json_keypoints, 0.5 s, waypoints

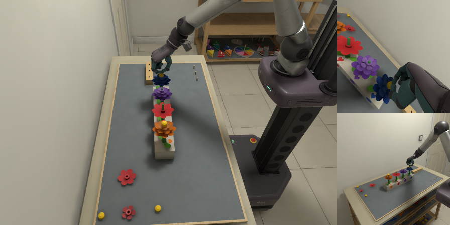R 615 -57 182, 1 0 -100, 97 25 1, 0, tips 18 37 106, 19 51 108, 7 44 75, -10 40 66, -21 39 59. Base. Camera 646 812 819, -6 -69 -72, -100 6 2
{"arm": {"points": [614.0, -56.4, 302.3, 604.9, -59.1, 182.2, 624.3, -54.1, 182.3], "thumb": [17.5, 37.1, 106.3], "index": [19.2, 51.3, 107.8], "middle": [6.6, 43.7, 74.5], "ring": [-10.1, 40.1, 65.8], "little": [-21.5, 39.0, 59.2]}, "base": [0.0, 0.0, 0.000]}

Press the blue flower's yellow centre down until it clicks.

{"arm": {"points": [614.9, -57.7, 291.6, 604.9, -60.4, 171.6, 624.2, -55.2, 171.5], "thumb": [17.5, 41.8, 106.3], "index": [19.1, 50.2, 106.9], "middle": [6.5, 43.7, 74.7], "ring": [-10.2, 40.0, 65.7], "little": [-21.2, 39.1, 59.3]}, "base": [0.1, -0.3, 0.000]}
